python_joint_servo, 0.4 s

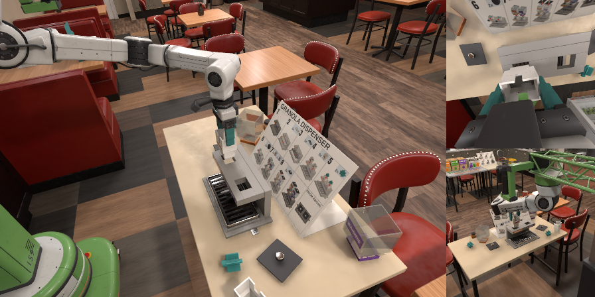R joints -29 70 87 74 -70 -87 -47, 865 -113 1012, -1 0 -100, 4 -100 0, 69. Torso joints 593. Base. Camera 678 -813 1549, 18 75 -63, 95 -31 -9
arm.servo_j([-0.512, 1.217, 1.522, 1.289, -1.221, -1.522, -0.822])
arm.gripper.move(0.069)
torso.move(0.593)
base.move(0.000, 0.000, 0.000)

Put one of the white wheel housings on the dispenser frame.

arm.servo_j([-0.508, 1.206, 1.527, 1.282, -1.208, -1.503, -0.801])
arm.gripper.move(0.059)
